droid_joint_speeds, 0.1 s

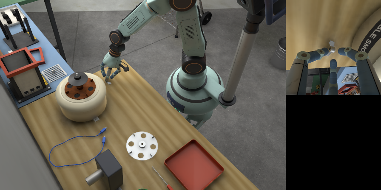R joints 42 4 129 37 27 -59, 319 -246 43, 30 -7 -95, 93 -21 31, 28, tips 0 -22 147, 19 11 147, -19 11 147. Torso joints 145. Base. Camera 720 540 955, -41 -49 -77, -80 60 4

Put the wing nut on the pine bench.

[-0.02, 0.09, -0.01, 0.08, -0.07, -0.08, 0.80, 0.000, 0.000, 0.000, 0.000, 0.000, 0.000, 0.000, 0.000, 0.000, 0.000, 0.000, 0.000, 0.00]
